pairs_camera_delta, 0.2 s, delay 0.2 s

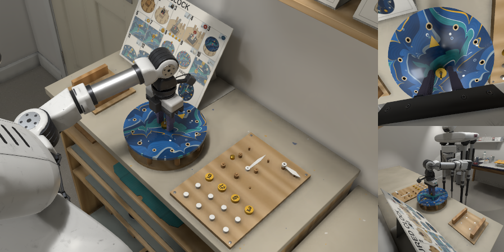R -71 -9 1337, -2 70 72, 69 53 -50, 33. Base. Camera 1020, 2 -70 -72

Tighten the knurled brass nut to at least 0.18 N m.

position x=+0 y=+0 z=+0 rotation rx=+0.4 ry=-20.0 rz=-20.4 grip=-1 | base forward=+0 left=+0 turn_left=+0.0
